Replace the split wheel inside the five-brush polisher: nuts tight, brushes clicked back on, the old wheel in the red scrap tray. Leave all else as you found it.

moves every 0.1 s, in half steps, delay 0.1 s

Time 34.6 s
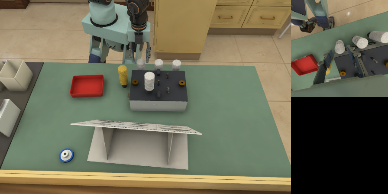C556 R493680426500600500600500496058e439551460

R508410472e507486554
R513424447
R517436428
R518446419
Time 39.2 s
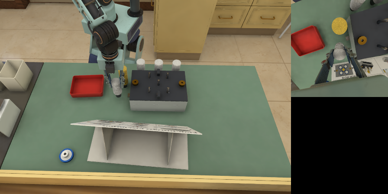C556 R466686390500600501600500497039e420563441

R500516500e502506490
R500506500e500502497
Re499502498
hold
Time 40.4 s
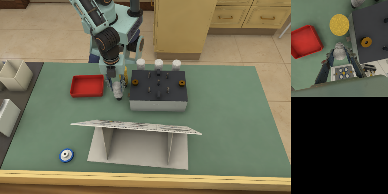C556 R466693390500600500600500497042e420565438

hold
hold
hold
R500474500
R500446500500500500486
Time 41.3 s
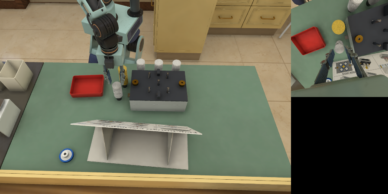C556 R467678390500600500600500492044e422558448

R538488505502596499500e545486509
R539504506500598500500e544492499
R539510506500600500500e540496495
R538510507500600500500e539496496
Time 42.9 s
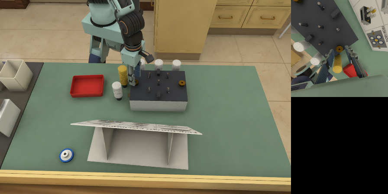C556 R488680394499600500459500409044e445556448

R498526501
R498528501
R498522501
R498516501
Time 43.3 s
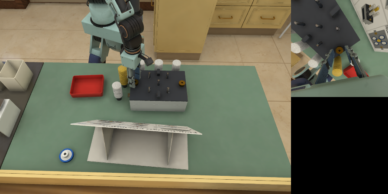C556 R487684394500600500459500409044e445557446

R500508500
R500504500
hold
R500500500
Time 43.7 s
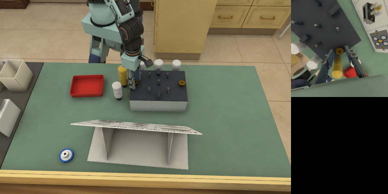C556 R487687394500600500459500409044e446557445

R500498500500500500471
hold
R500500500
hold
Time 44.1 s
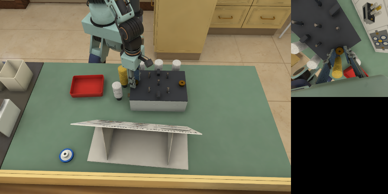C556 R487687394500600500459500409028e446557445

hold
hold
hold
hold
R500500500500450500500e481506490
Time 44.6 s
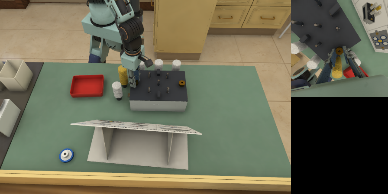C556 R487687394500600500459500409027e446557445

R500502500501402502500
R500502500501384502500
R501502502501382502500e465514480
R500502503501382502500
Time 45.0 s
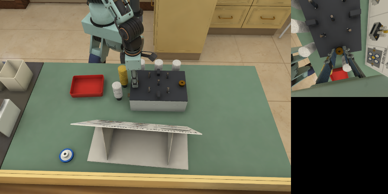C556 R487687394500600500505500400027e441559442

R500502503501382502500
R500502503501382502500e461522475
R500502503501384502500
R498502504501382502500e458528472
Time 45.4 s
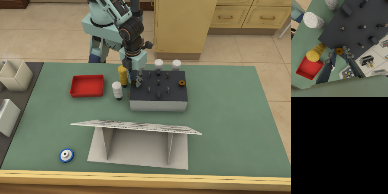C556 R487686394500600499587500451027e433562438

R498502504501382502500
R497502503503382503500
R497504503503384503500e460538468
R495504504503382503500
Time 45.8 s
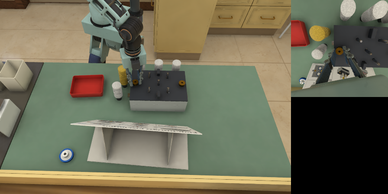C556 R488686394501600499593499537027e424568433

R495504504503382503500e463542471
R495504504501382504500
R495504504500382503500e467546473
R494504502500382503500
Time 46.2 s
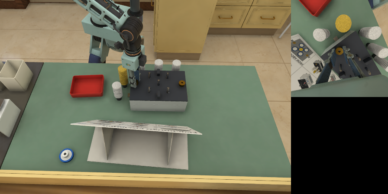C556 R488686394501600500529500596027e416577427

R494504502501384502500e472546476
R494504502500382503500
R494504502500382503500e478546480
R494504502500382503500
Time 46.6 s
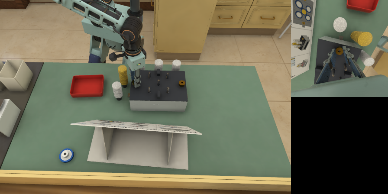C556 R488686394501600500454500589027e409586422

R494504502501386502500e482544481
R496504501501398502500
R496504501501416502511
R496506501500450503500
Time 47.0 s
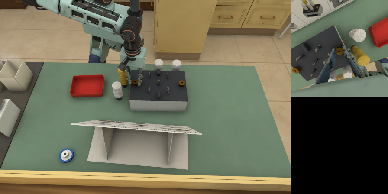C556 R488686394501600500401501514027e405595419

hold
hold
R500500500500508500500e499504498
R500498500500550500500e504490505
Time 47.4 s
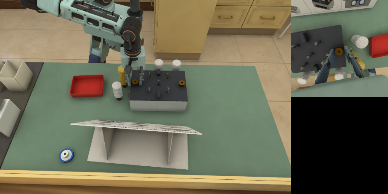C556 R487687395500600499400500492038e404597418

R500500500500592500500
R500500500500612500500e517460514
R500498500500618500500
R500498500499616498500e520458517
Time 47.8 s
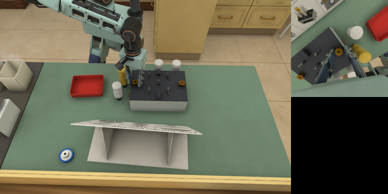C556 R487687395500600500412500548038e407592420

R502500499499614498500
R500500500499616498500e524460519
R500498500500616500500
R500498500500614500500
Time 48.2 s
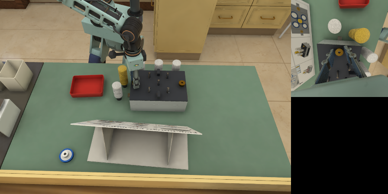C556 R487687394500600500482500598038e412582424

R502500499499616498500e531460524
R502500499499616498500
R500498500500618500500
R500498500500616500500e533466524
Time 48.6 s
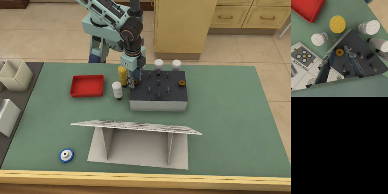C556 R487687394500600500565500576038e419573429

R500500500499616498500
R500500500499614498500
R503498500499614498500e536472524
R500498500499616498500
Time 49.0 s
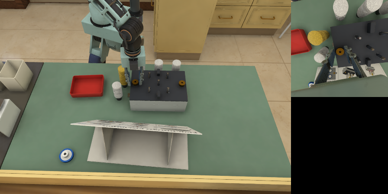C556 R487687394500600500600500498038e428566435

R498500501500616500500
R501500502500614500500e535482520
R502500499499614498500
R500498500499616498500
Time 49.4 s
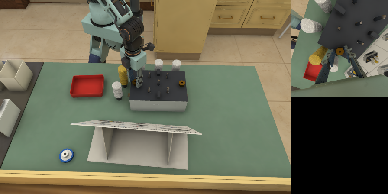C556 R487687395500600500562500422038e436561440

R500498500499616498500
R500500500500614500500e527490514
R500500500500610500500
R500500500500588500500e531492515
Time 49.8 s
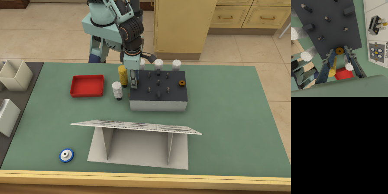C556 R487686394500600500490500401038e443558444

R501500502500560500477e533492517
R502498499500530500500
hold
R500500500
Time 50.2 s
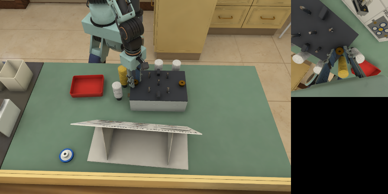C556 R487686395500600500436500423033e449557447

hold
hold
R500500500500490500500
R500500500500450500500e504498505
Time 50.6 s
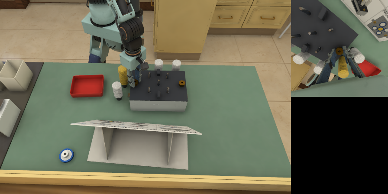C556 R487686394500600500435500424027e449557447

R500500500500408500500
R500500500500388500500
R498500501500384500500
R500500503500384500500
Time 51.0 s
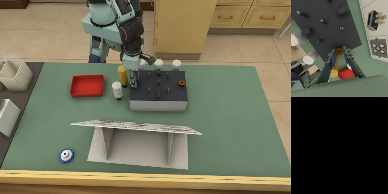C556 R487686394500600500488500401027e447557446

R500500503500384500500e467510483
R500500503498384501500
R500502503500384500500
R498502501501384502500e463516478
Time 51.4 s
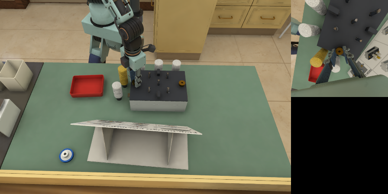C556 R487686394500600500561500421027e441559443

R498502501501384502500
R497502503501384502500
R497502503501386502500e461522475
R497502503501384502500
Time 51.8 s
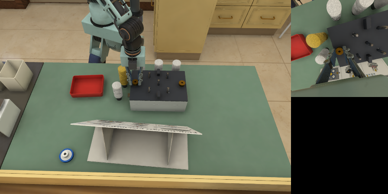C556 R488686394501600500600499508027e433562439

R497502503500384503500
R497502503500382503500e461532473
R497502503500384503500
R497502503500386503500
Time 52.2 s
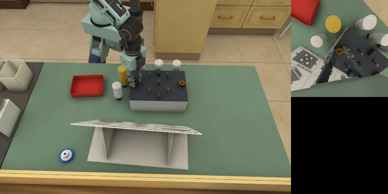C556 R488686394501600500556500583027e424568433

R497504503500384503500e463540471
R496504501500386503500
R494504502500384503500
R496504501500382503500e468546475
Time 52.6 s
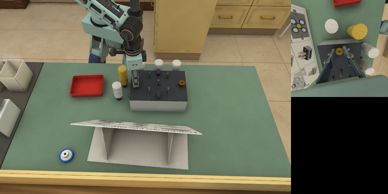C556 R488686394501600500473500596027e416576428

R496504501500384503500
R496504501501384502500
R496504501501390502500e475544479
R496504501500414503500
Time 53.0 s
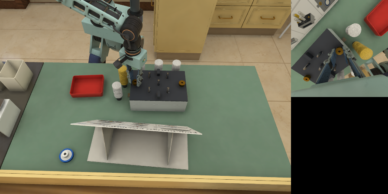C556 R488686394501600500408501539027e410585423

R496504501500440503500
R496504501501468502500
hold
hold
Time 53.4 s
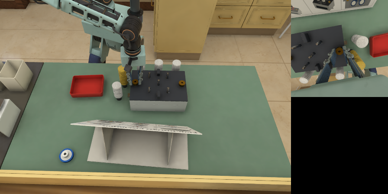C556 R488686394501600500400501492027e407590421

R500500500500500500500
hold
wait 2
R500500500500502500511
hold
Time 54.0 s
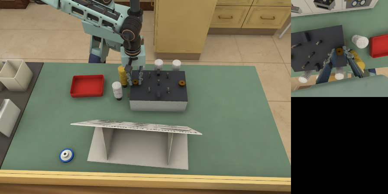C556 R488686394501600500400501491027e407590421

R500500500500500500500
hold
R500500500500504500500
R498502501501540502500
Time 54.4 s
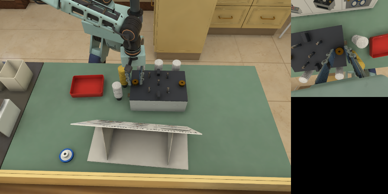C556 R488686394501600500400501492038e407590421

R497504503501586502500
R498502501498610501500e523460518
R497500500498614501500
R500500500500616500500
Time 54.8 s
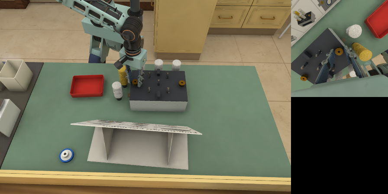C556 R487686395500600500416500554038e410584423

R502498499499616498500e529460522
R500498500499616498500
R500500500499616498500
R500500500500616500500e536464524
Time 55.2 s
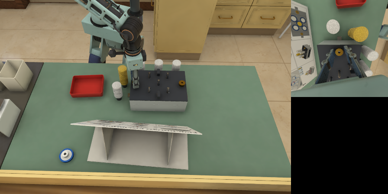C556 R487686395500600500488500599038e417575428

R500498500500616500500
R500498500499616498500
R503498500499614498500e535470523
R500500500500616500500
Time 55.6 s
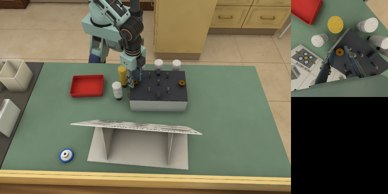C556 R487686395500600500570500572038e426567434

R499500498500616500500
R500500500499614498500
R501498502499614498500e531482521
R501500502499614498500
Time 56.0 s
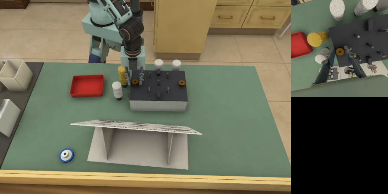C556 R487686395500600500600500491038e435561439

R500500500500614500500
R502500499500616500500
R502498499499614498500
R500498500499614498500e524490516
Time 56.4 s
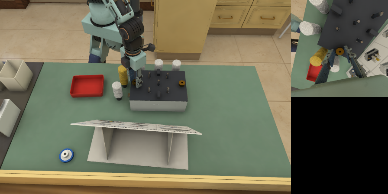C556 R487686395500600500565500424038e442558443

R498500501500616500500
R500500500500616500500
R502500499499612498500
R500500500499592498500
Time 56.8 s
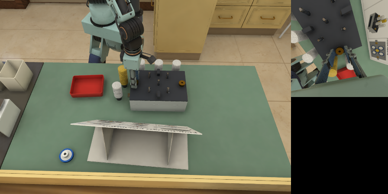C556 R487686394500600500472500404038e448557446

R500500500500564500477
R500500500500536500500
R500500500
hold
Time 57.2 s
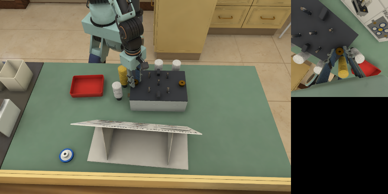C556 R487686394500600500435500424027e452556448

hold
hold
R498500501500496500500
R498500501501460502500
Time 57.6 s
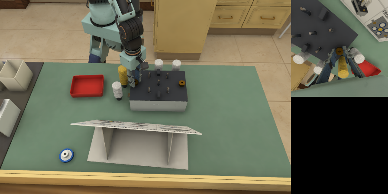C556 R487686394500600500436500423027e452556448

R498500501501414502500
R498500501500390500500
R498500501501386502500
R498500501500384503500
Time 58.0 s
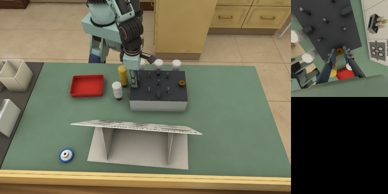C556 R487686394501600500495500400027e449556447

R498500501498384501500e469508485
R498500501500386500500
R498500501501384502500
R498500501501384502500
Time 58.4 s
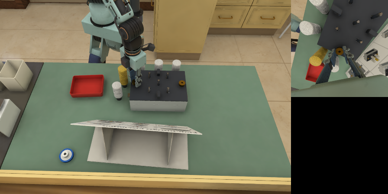C556 R487686394500600500574500433027e442558444

R498500501501386502500e463516481
R498500501501384502500
R497502503501384502500
R497502503500386503500e464520476
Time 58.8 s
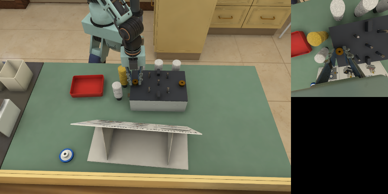C556 R488686394501600500599499515027e435561440

R497502503500384503500
R497502503501386502500
R497502503500384503500
R497502503500384503500e461536473
